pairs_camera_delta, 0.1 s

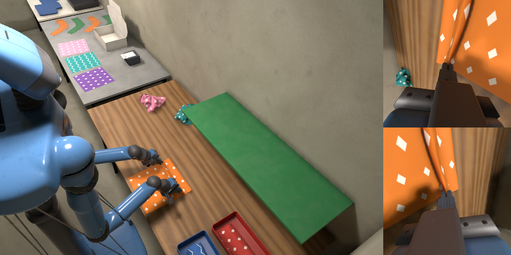R -70 344 1482, 50 33 80, 68 -72 -13, 2. L -189 205 1615, 51 33 80, -68 72 14, 3. Base. Camera 1348, 2 -70 -72

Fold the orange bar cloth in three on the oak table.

R: position x=-1 y=+1 z=+0 rotation rx=+0.3 ry=+0.3 rz=-0.3 grip=-2 | L: position x=-1 y=+1 z=+0 grip=+2 | base forward=+0 left=+0 turn_left=+0.0
